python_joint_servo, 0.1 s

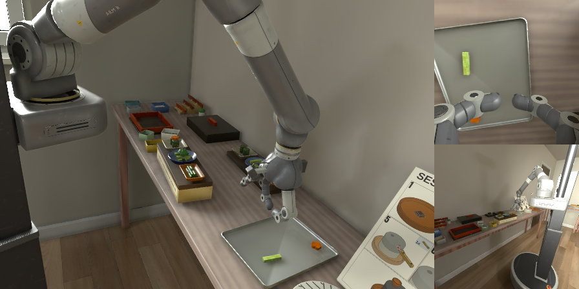R joints 70 54 28 97 -44 46 -103, 438 -416 87, 2 6 -100, 42 91 6, 15, tips 0 -20 158, 30 124 157, 0 18 160, -30 125 157. Torso joints 913. Base. Camera -198 -781 580, 67 62 -40, 70 -70 9
arm.servo_j([1.229, 0.942, 0.495, 1.690, -0.770, 0.799, -1.801])
arm.gripper.move(0.015)
arm.move_thumb(0.000, -0.020, 0.158)
arm.move_index(0.030, 0.124, 0.157)
arm.move_middle(0.000, 0.018, 0.160)
arm.move_ring(-0.030, 0.125, 0.157)
torso.move(0.913)
base.move(0.000, 0.000, 0.000)

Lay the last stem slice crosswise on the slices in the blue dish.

arm.servo_j([1.297, 0.976, 0.475, 1.665, -0.777, 0.784, -1.869])
arm.move_thumb(0.000, -0.019, 0.158)
arm.move_ring(-0.030, 0.125, 0.156)
